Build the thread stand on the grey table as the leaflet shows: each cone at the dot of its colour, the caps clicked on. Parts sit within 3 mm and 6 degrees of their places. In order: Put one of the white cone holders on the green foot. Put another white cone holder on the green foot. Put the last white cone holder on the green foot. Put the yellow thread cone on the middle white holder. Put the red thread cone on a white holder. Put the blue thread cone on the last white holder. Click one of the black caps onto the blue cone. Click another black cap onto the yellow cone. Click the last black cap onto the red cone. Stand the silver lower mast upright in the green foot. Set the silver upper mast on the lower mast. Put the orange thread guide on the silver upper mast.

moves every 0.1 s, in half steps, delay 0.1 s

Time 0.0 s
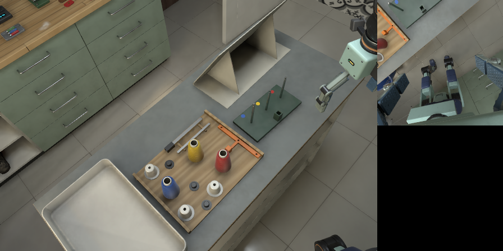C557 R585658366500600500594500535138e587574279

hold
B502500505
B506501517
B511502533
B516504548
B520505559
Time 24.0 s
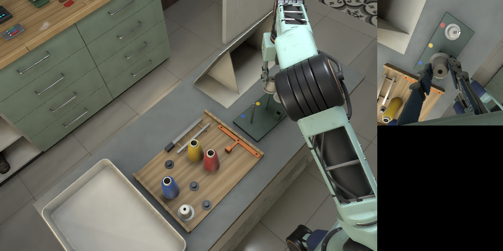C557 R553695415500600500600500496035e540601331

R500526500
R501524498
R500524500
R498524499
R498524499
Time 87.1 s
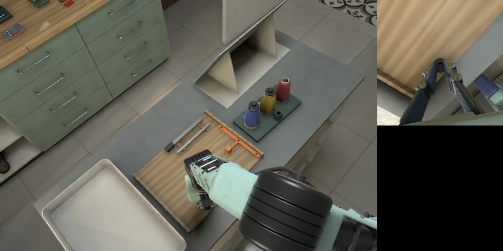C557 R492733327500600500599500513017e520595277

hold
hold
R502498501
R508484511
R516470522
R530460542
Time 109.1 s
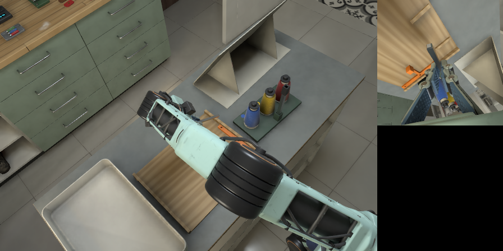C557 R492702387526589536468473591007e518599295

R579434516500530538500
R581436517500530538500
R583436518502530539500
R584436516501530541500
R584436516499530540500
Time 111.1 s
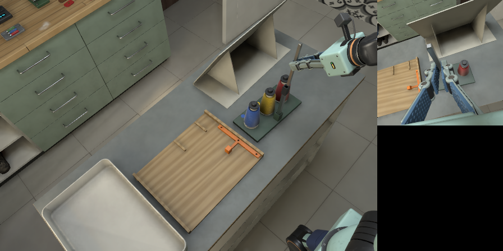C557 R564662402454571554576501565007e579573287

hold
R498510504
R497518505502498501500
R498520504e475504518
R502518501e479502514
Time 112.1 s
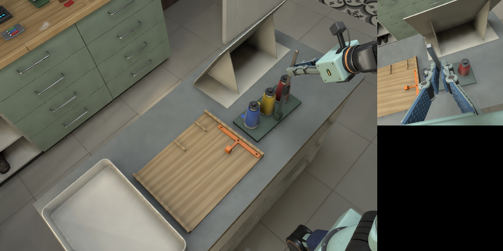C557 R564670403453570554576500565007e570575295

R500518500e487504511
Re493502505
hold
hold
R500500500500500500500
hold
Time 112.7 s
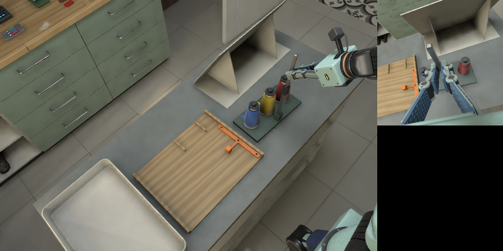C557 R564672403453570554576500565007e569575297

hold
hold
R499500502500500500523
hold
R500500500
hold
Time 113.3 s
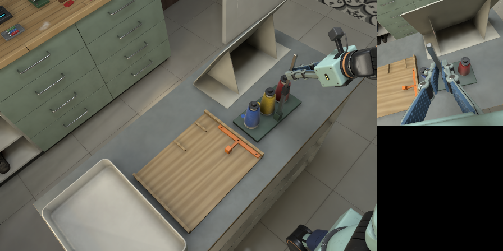C557 R564673403453570554576500565019e569576297

hold
hold
hold
R511496488
R524492472498500499500
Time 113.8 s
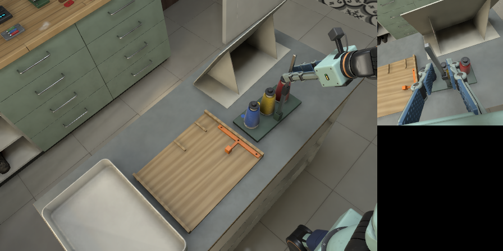C557 R564672402453570554576500566030e570575295

R517500455494500495500
R493518449489500490500
R459542457483498485500
R434560466479498480500
R423568474478498477500
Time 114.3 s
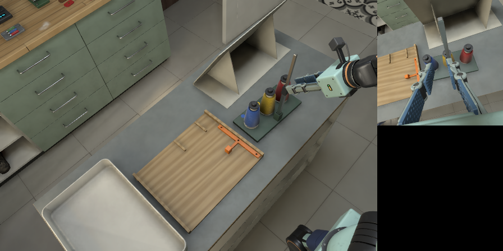C557 R561678391459578547575500566030e578573287

R421572470478498477500
R425568470479498480500
R422570469477498479500e391524532
R421570470477498479500e380534528
R423568471479498480500
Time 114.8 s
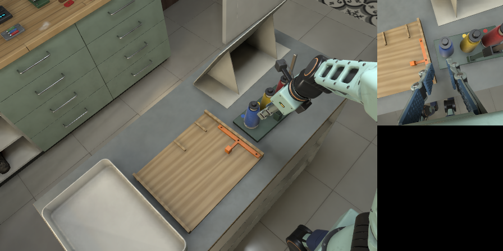C557 R539697383476593527574499567030e552579296

R423568470477498479500
R423568471477498479500
R430564475479498480500
R442560477478498482500
R457548482484500487500
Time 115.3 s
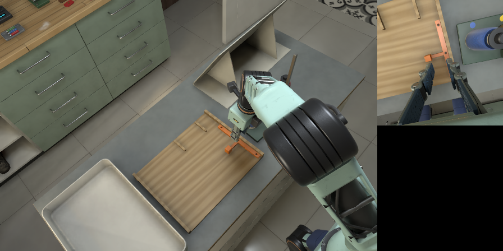C557 R519716376496600506573499569030e524596301

R472538490492500494500e462536508
R485520494e483518502
R496506498e497504501
hold
hold
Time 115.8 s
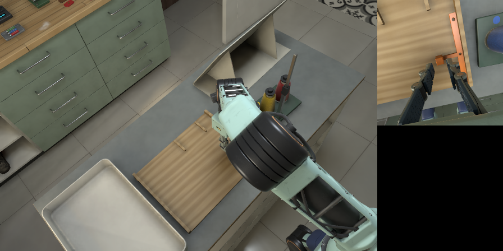C557 R514723374500600500573500569030e519601303

R498512504
R497524505
R498530504499500502500
R498530499
R500528500
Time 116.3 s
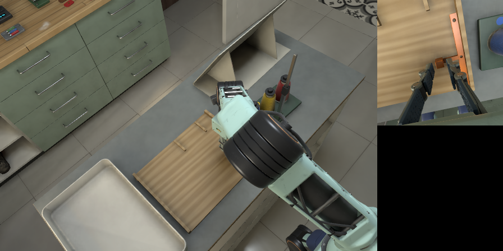C557 R514728374500600499573501569030e517603306

R500522500
R500512500
hold
hold
hold
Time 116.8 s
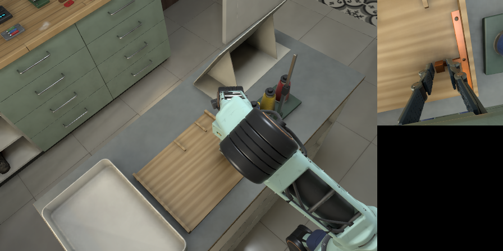C557 R513732374499600500573501569030e517605307

R500498500500500500470
hold
R500500500
hold
hold
hold
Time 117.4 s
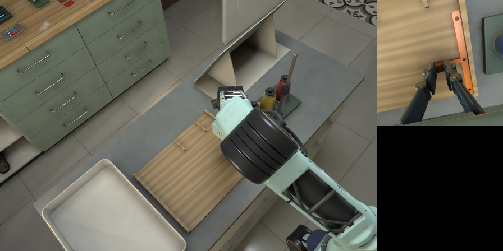C557 R514731374499600500573501569017e517605307

R500490500
R500468500
R502440501e513474475
R504416502e519466467
R505404503500496500500
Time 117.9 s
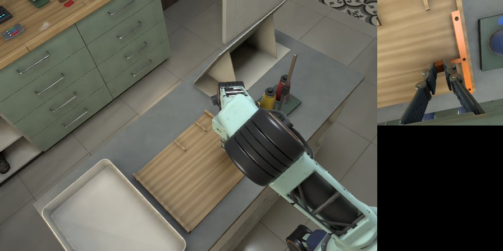C557 R514722374499600500573501569017e520599302

R508398506500488500500
R513394509499478497500
R517394511499466497500
R519396515498456499500e548466489
R523396516498454499500e548470493
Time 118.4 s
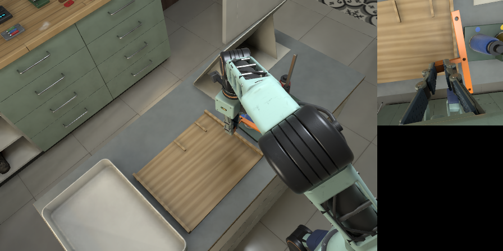C557 R517693376500600500557500582017e533588296

R523400516500456500500e547474497
R525396517500454500500
R527398518501454498500
R527398518499454497500
R530400520498454499500
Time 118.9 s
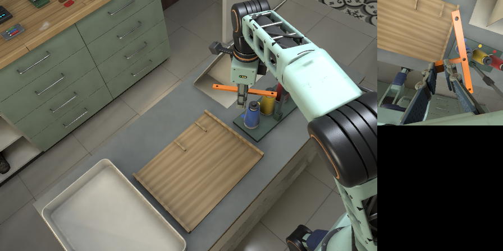C557 R524665381500600501517499598017e546581296

R536404525500450500500
R550416535500448500500
R562434541500448500500e509506534
R577454551500446500500e508510542
R586476556500448500500
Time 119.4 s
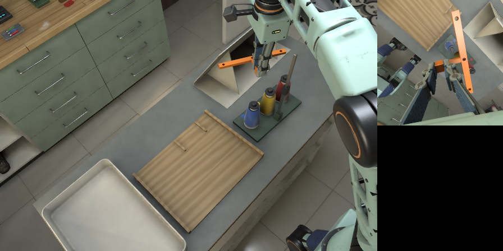C557 R538643389499600501470499595017e551581303

R588496557501452498500
R581506553501454498500
R562512541501464498500
R541518526503482499500
R522518514
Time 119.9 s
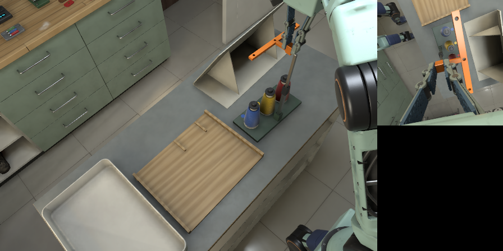C557 R558643402500600500436500576017e555585315

hold
hold
hold
hold
R507508504499502502500
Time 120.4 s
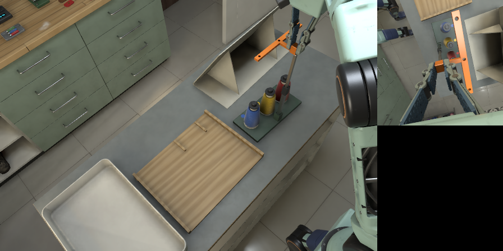C557 R560644403500600501435499576017e555585315

R512516508497502501500
R510518507
R503516504
R502514501
R501516498
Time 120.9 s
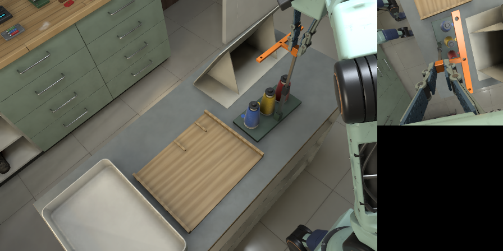C557 R562648404499600500436500576017e555586317

R500516500
R500516500
R500518500
R500518500
Re492500498
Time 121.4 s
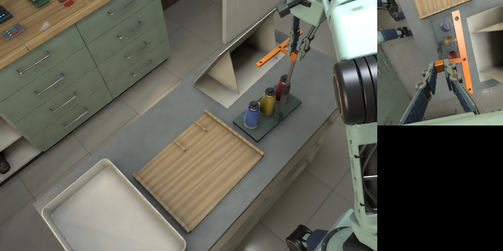C557 R562653405499600500436500576017e555585317

hold
hold
R500508500
R499500502500500500500
R499500502
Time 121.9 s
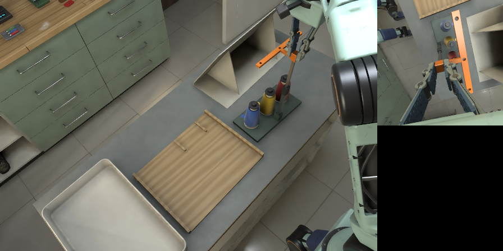C557 R562653404499600500435499576017e554585317

hold
hold
R500502500500500500527
hold
hold
hold
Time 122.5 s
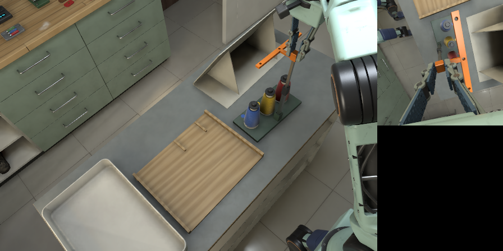C557 R562653405500600500435499576031e554585317

hold
hold
R500498500
R501486498
R501470498
R503450486
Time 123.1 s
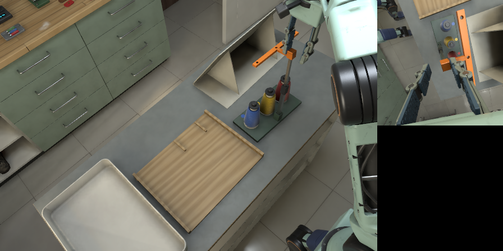C557 R562651404500600500435500576044e555585316

R504440471
R508454441
R513478414
R514492408
R512496416
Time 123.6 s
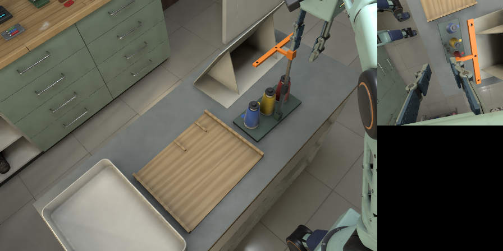C557 R564640390499600501435499576044e564576299

R509500439
R505500460
R502500479
hold
hold
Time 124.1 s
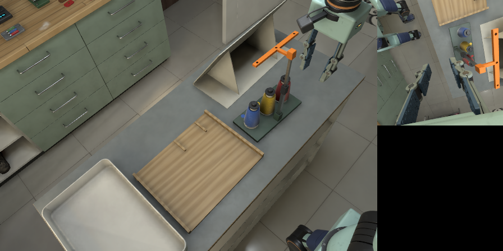C557 R566640377499600501435499576044e574574289

hold
hold
hold
hold
hold
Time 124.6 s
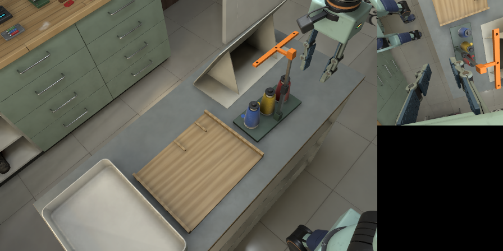C557 R566640377500600500436500576044e574574290

hold
hold
hold
hold
hold
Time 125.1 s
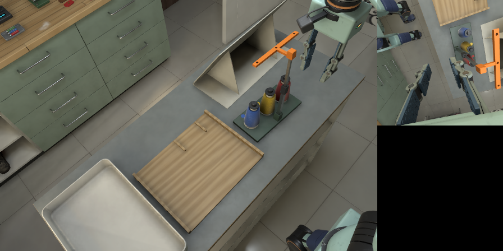C557 R566640377500600500436500576044e573574290

done
